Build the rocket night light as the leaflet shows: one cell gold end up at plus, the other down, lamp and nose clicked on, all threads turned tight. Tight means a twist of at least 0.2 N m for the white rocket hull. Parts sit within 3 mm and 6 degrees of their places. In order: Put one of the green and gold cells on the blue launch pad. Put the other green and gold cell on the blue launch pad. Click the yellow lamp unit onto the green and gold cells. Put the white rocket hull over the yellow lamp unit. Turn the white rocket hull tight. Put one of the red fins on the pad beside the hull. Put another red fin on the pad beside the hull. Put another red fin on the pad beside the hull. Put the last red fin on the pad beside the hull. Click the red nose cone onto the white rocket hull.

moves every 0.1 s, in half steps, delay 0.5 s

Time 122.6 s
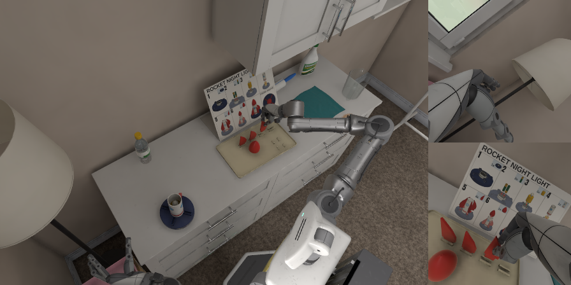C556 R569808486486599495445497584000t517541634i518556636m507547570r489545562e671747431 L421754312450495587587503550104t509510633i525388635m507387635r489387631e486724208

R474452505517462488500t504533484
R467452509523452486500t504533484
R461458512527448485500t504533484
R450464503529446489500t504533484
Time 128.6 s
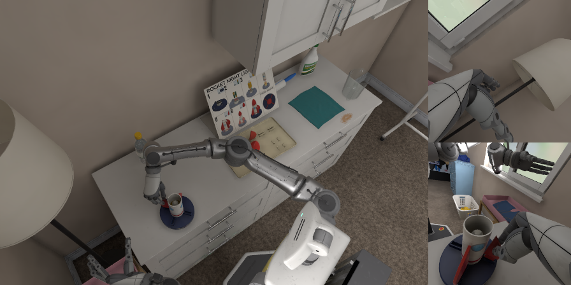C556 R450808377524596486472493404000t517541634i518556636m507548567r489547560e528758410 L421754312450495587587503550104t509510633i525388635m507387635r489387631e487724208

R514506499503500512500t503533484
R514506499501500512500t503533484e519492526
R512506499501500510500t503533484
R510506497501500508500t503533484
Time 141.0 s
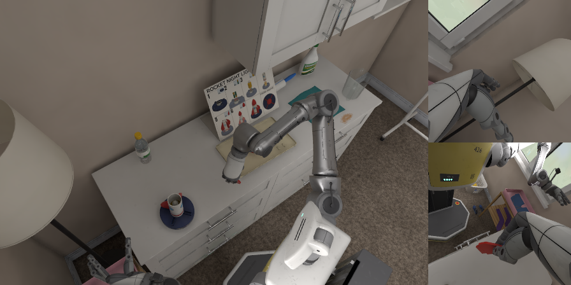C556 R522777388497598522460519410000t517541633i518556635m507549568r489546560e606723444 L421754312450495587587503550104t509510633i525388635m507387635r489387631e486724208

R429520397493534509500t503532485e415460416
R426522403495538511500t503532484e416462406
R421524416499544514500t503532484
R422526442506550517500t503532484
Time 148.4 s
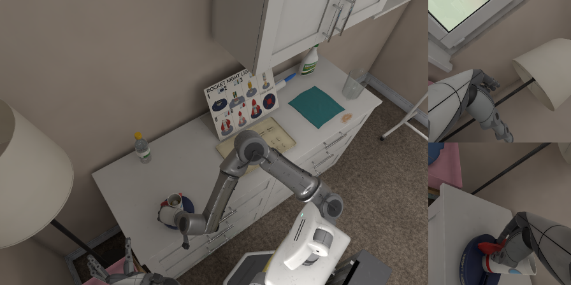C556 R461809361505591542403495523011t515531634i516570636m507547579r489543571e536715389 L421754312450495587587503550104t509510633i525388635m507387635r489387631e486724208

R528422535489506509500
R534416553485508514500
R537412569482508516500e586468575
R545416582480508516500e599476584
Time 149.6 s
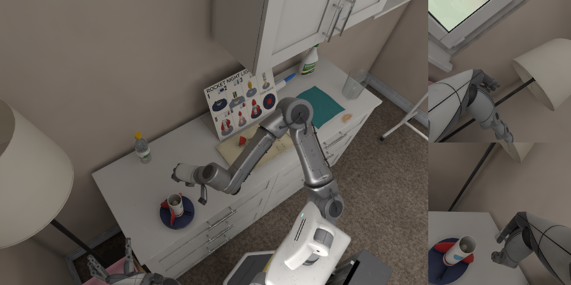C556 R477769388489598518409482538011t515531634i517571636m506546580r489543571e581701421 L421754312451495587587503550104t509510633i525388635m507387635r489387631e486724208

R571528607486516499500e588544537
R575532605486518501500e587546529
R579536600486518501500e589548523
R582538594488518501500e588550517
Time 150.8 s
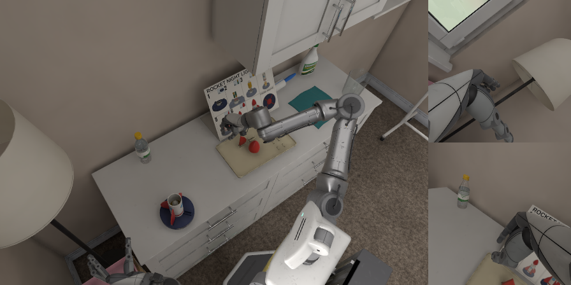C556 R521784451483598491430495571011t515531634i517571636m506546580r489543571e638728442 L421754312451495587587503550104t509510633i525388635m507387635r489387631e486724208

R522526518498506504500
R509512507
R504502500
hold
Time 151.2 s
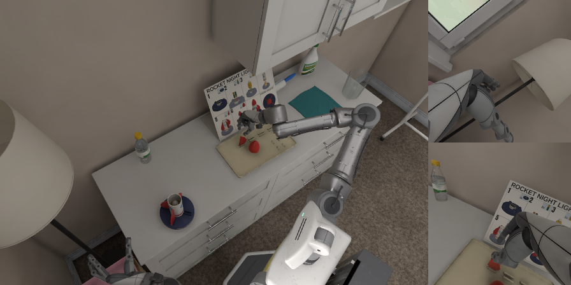C556 R541796465475596487441496581011t515531634i517571636m506546580r489543571e657740439 L421754312451495587587503550104t509510633i525388635m507387635r489387631e486724208

hold
hold
hold
R498498498
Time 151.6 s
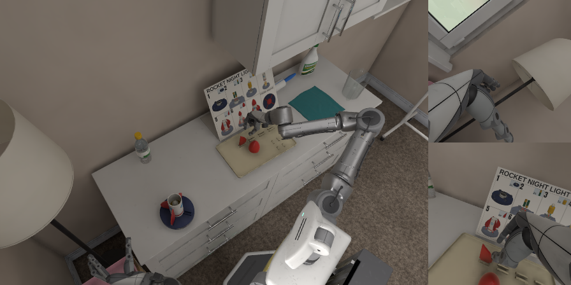C556 R547803470472595486445496584011t515531634i517571636m506546580r489543571e662743437 L421754312450495587587503550104t509510633i525388635m507387635r489387631e486724208

hold
R500498498
hold
hold
R498508496
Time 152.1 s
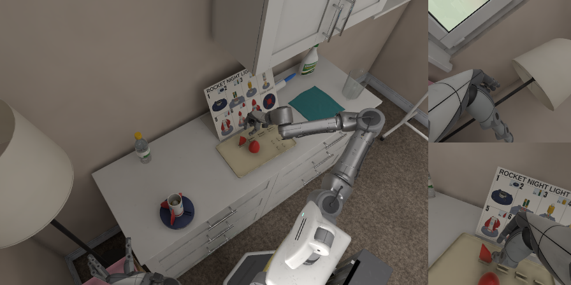C556 R547803470472595486446496584011t515531634i517571636m506546580r489543571e662743437 L421754312450495587587503550104t509510633i525388635m507387635r489387631e486724208

R493522495
R487538493
R485546492
R487544491500500498500
R491536493t500501500i500497500
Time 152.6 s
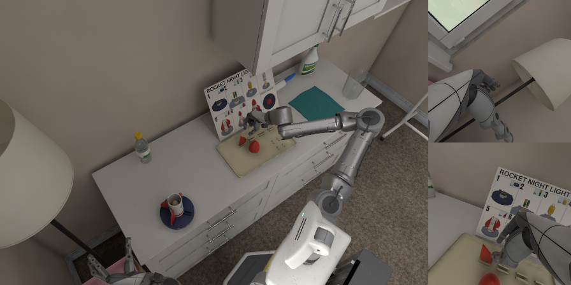C556 R546803470472595486446496584011t515531634i517571636m506546580r489543571e662743437 L421754312450495587587503550104t509510633i525388635m507387635r489387631e486724208

R495524494t501505500i500494500
R498514496i500494500
Rt501504500i501493500
R500500500t501504500i501494500
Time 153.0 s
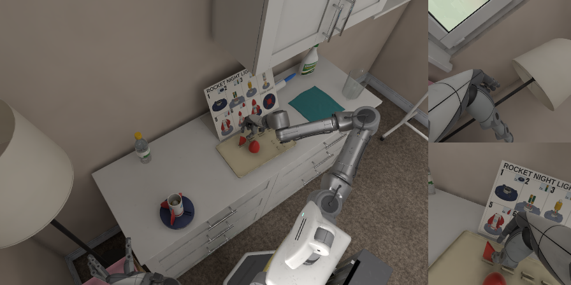C556 R544810469472595486445496584011t515531634i517571636m506546580r489543571e658743440 L421754312450495587587503550104t509510633i525388635m507387635r489387631e486724208

Rt501504500i501494500
Rt501504500i501493499
Rt500504500
R500498500t500505499i500493498m500500499
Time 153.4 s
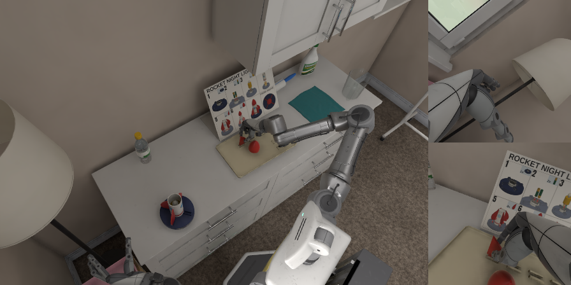C556 R542816468473595486445497584005t516535634i517566636m506547581r489543571e655744442 L421754312450495587587503550104t509510633i525388635m507387635r489387631e486724208

Rt502518493i503482492m500500497r500500498
Rt504530486i506470484m501500496r500500497
R502490498t504533483i507467481r500500497
R502480498t504533484m500500497r500500497
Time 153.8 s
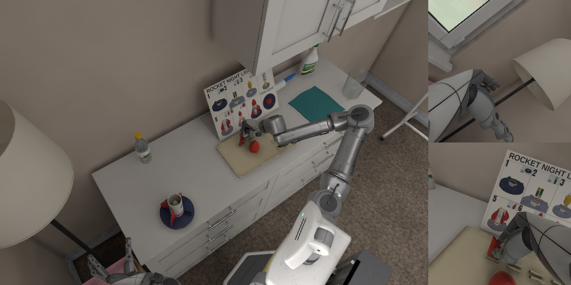C556 R542817468473595486445497584000t517539634i518559636m506547581r489543571e655744442 L421754312450495587587503550104t509510633i525388635m507387635r489387631e486724208

R502468498t504533484m500500497r500500497
R502464498t504532484m500500497r500500497
R502466498t504533484m500500497r500501497
R502474500t504533484m500500497r500501497
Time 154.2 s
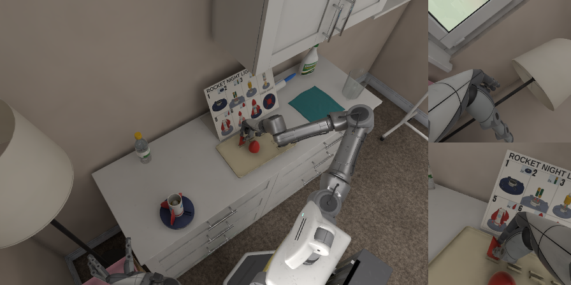C556 R542816468473595486446497584000t517541634i518556635m507547577r489544569e655744442 L421754312450495587587503550104t509510633i525388635m507387635r489387631e486724208

R500486500t504532484m500500497r500501497
Rt504533484m500500497r500501497
Rt504533484m500501497
R502498498t504533484r500501498
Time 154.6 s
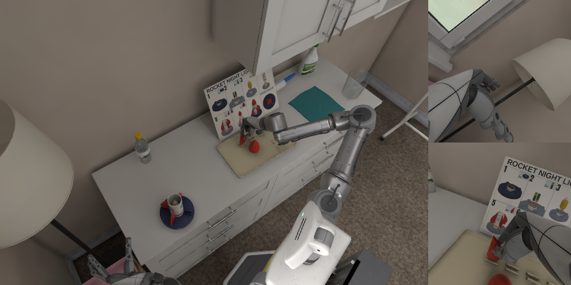C556 R542811468473595486445497584000t517541634i518556635m507547574r489544566e656743441 L421754312450495587587503550104t509510633i525388635m507387635r489387631e486724208

R500496498t504533484m500501498r500501499 L500498496
R491486493t504533484m500501499e488488501 L483494488502508504500
R474476487500502500500t504533484 L461490476505516506500
R445470474502504498500t504533484 L438482448507524507500
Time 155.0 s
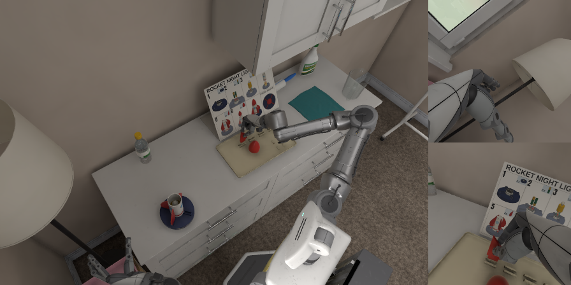C556 R542808468473595486445497584000t517541634i518556635m507547570r489545562e656742440 L421754312450495587587503550104t509510633i525388635m507387635r489387631e486724208

R417472460502506496500t504533484 L425476419509530507500
R398480448502508498500t504533484 L433474394510532503500
R391488439502510498500t504533484e372462525 L448474385508528499500e546496475
R394488429502512500500t504533484e367462516 L466478403504520498500
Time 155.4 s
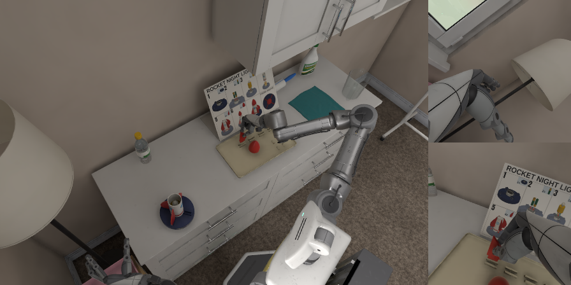C556 R540806468473595486446497584000t517541634i518556635m507548568r489546560e656741440 L418753311454493589589504546104t509510633i525388635m507387635r489387631e487724207

R401484420502512502500t504533484e370466505 L479482436502512498500
R408486411500512504500t504533484e375470497 L491488469500506498500
R414486406501510506500t504533484e378472487
R423486399501510508500t504533484e383476480
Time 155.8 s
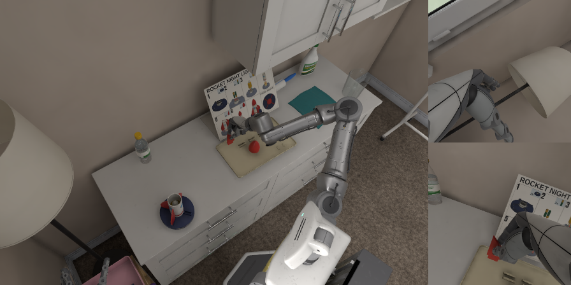C556 R522802459474596488450498587000t517541634i518556635m507549568r489546560e639735445 L405748294475484595596505526104t509510633i525388635m507387635r489387631e496724201

R431488395499510508500t504533484e389480473
R439490394497508510500t504533484e396484471
R447492401497506510500t503533484e408488467
R464494423497504508500t503533484
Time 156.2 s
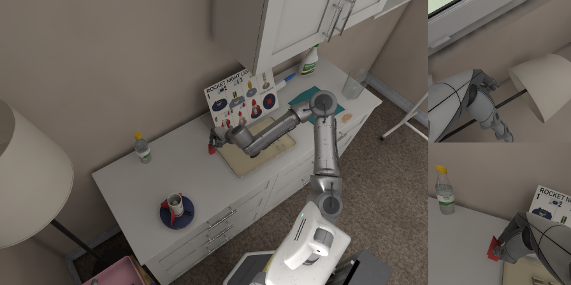C556 R500799441472596491458496591000t517541634i518556635m507549568r489546560e612728447 L401746283483484597598503518104t509510633i525388635m507387635r489387631e501722200

R477496450499502506500t503533484
R490496477t503533484
Rt503533484
Rt503533484 L504498500
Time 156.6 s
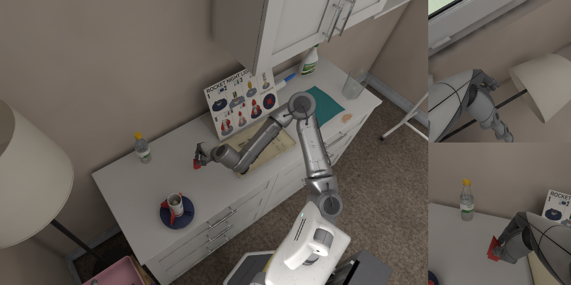C556 R485797419465593492465495593000t517541634i518556635m507549568r489546560e588723441 L401746283482484597598503519104t509510633i525388635m507387635r489387631e501722200

Rt503533484
Rt503533484
Rt503533484
R504500502t503533484 L504496502
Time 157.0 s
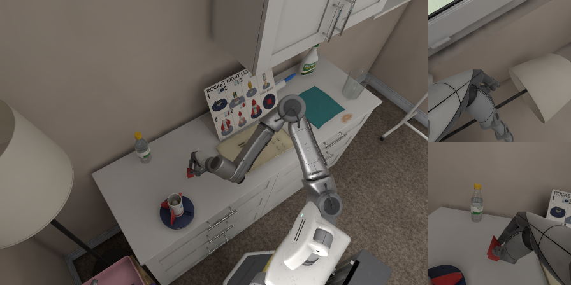C556 R480796410462592492466494594000t517541634i518556635m507549568r489546560e577722437 L401746283482484597598503518104t509510633i525388635m507387635r489387631e501722200

R506500503500502500500t503533484 L506494501
Rt503533484
Rt503533484
Rt503533484
Rt503533484
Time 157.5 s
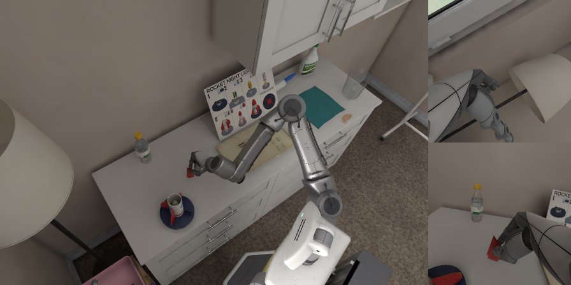C556 R480796410462592492466494594000t517541634i518556635m507549568r489546560e577722437 L401746283482484597598503518104t509510633i525388635m507387635r489387631e501722200

R502498500t503533484 L504498500 B499501496
Rt503533484 B496502485
Rt503533484 B492505469
Rt503533484 B489508454
Rt503533484 B486510442
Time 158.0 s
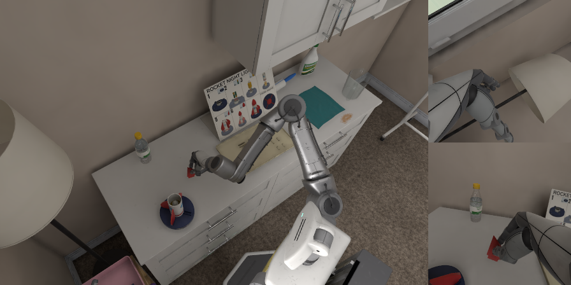C556 R480796410462592492467494594000t517541634i518556635m507549568r489546560e578722437 L401745283482484597598503518104t509510633i525388635m507387635r489387631e501722200

Rt503533484 B484511434
Rt503533484 B483512430
Rt503533484 B484512431
Rt503533484 B485511437
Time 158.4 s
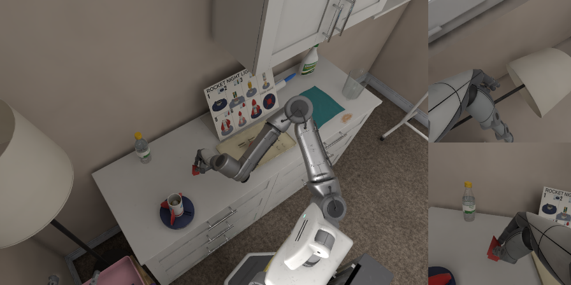C556 R488797414462592495473494596000t517541634i518556635m507549568r489546560e584722436 L401745292489484598599503512104t509510633i525388635m507387635r489387631e498722202

Rt503533484 B487509447
Rt503533484 B490507460
Rt503533484 B494504476
Rt503533484
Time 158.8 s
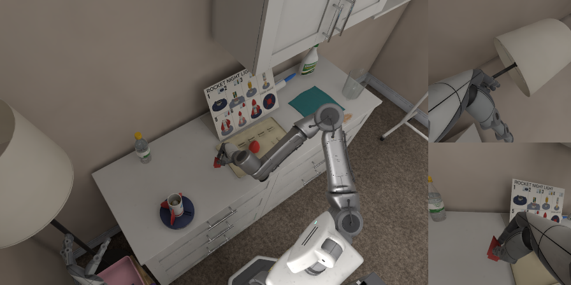C556 R514796424461592502492494600000t517541634i518556635m507549568r489546560e611722427 L405745321508484598600503492104t509510633i525388635m507387635r489387631e482722213

Rt503533484
Rt503533484
Rt503533484
Rt503533484
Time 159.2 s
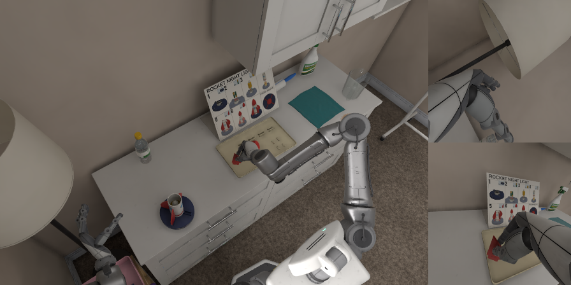C556 R533796428462592508507494600000t517541634i518556635m507549568r489546560e632722415 L411745341522484596598503478104t509510633i525388635m507387635r489387631e470722225

Rt503533484
Rt503533484
Rt503533484
Rt503533484
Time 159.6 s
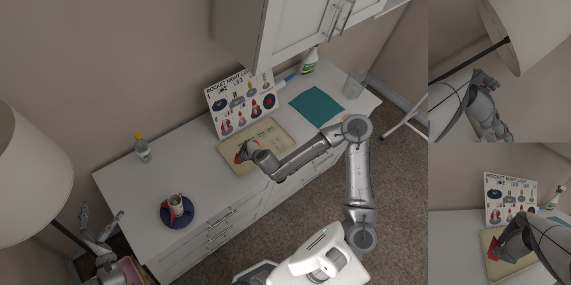C556 R534797428462592508507494600000t517541634i518556635m507549568r489546560e634722414 L411745343523484596597503478104t509510633i525388635m507387635r489387631e470722226

Rt503533484
Rt503533484e501512506
Rt503533484e506540521
Rt503533484e509564533
Rt503533484e508574535
Rt503533484e506578534
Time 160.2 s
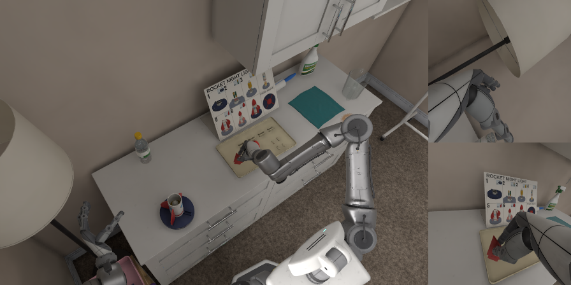C556 R534796428462592508507494600000t517541634i518556635m507549568r489546560e634722414 L411745342522484596597503478104t509510633i525388635m507387635r489387631e470722226

Rt503533484e501580530
Rt503533484e499582526
Rt503533484e498570520
Rt503533484
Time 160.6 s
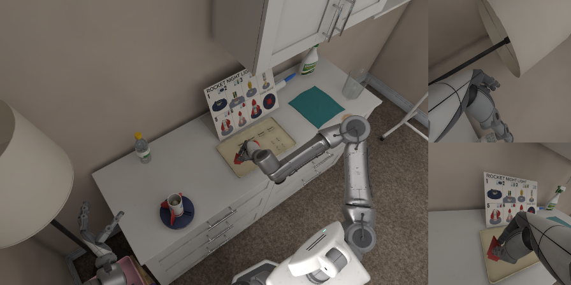C556 R534796428462592508507494600000t517541634i518556635m507549568r489546560e636729418 L411745342523484596597503478104t509510633i525388635m507387635r489387631e470722226

Rt503533484
Rt503533484
Rt502533484
Rt502533484
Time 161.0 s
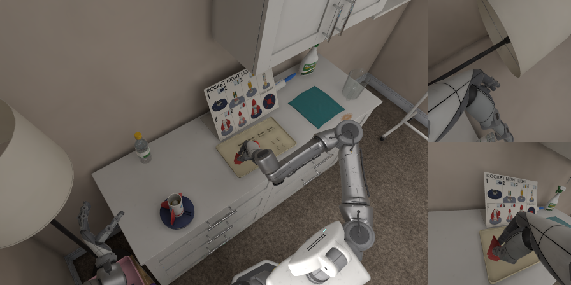C556 R534796428462592508507494600000t517541634i518556635m507549568r489546560e637745424 L411745342522484596597503478104t509510633i525388635m507387635r489387631e470722226

R495494494t502533484
R484486484t502533484
R462484466t502533484
R438490448498498502500t502533483
R417500432t502533483
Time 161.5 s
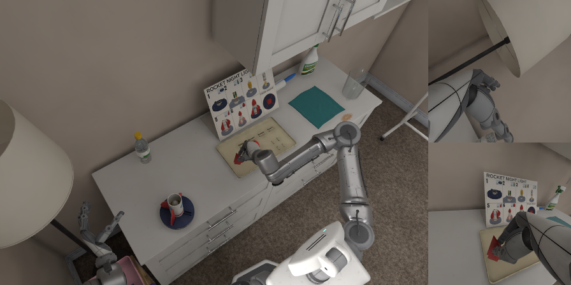C556 R534796428462592508507494600000t517541634i518556635m507549568r489546560e637750425 L411745342522484596597503478104t509510633i525388635m507387635r489387631e470722226

R406510425498496502500t502533484e384502482
R399516422496494502500t502533484e383502474
R399514420492494501500t502533484e386508468
R403510418492494501500t502533484e389508459
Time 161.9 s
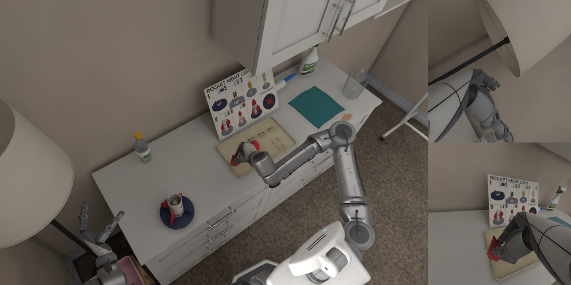C556 R528794423462592508507494600000t517541634i518556635m507549568r489546560e631749425 L411745342522484596597503478104t509510633i525388635m507387635r489387631e470722226

R407506413492498503500t502533484e390508451
R418500406496506502500t502533484e389502439
R435494396502518504500t502533484e385488421
R453496394509526505500t502533484e394460404
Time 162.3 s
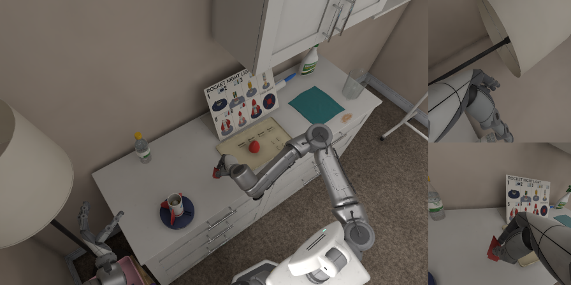C556 R504797405461592503503498600000t517541634i518556635m507549568r489546560e601749419 L411745342522484596597503478104t509510633i525388635m507387635r489387631e470721226

R468506405511530505500t502533484e409444397
R479518432510524503500t502533484e430460411
R484528463506514501500t502533484e454494444
R488528485502506500500t502533484
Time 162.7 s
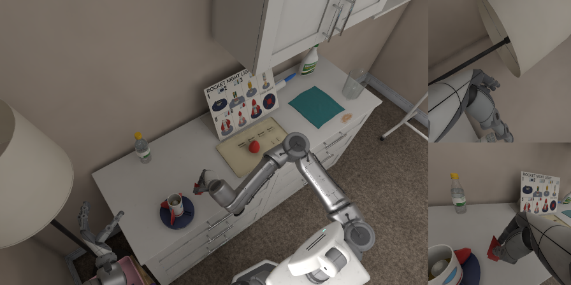C556 R487798388461592501506501600000t517541634i518556635m507549568r489546560e584749410 L411745343522484596597503478104t509510633i525388635m507387635r489387631e470722226

R494518497500502500500t502533484
R498508500t502533484
Rt502533484
Rt502533484
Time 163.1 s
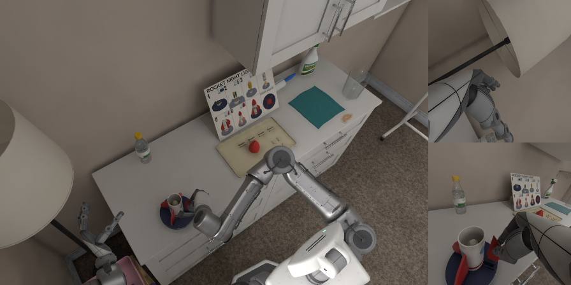C556 R480801370460590515525495597000t517541634i518556635m507549568r489546560e565741391 L411745342522484596597503478104t509510633i525388635m507387635r489387631e470721226

Rt502533484
Rt502533484
R504502500t502533484
R504504502500502500500t502533484
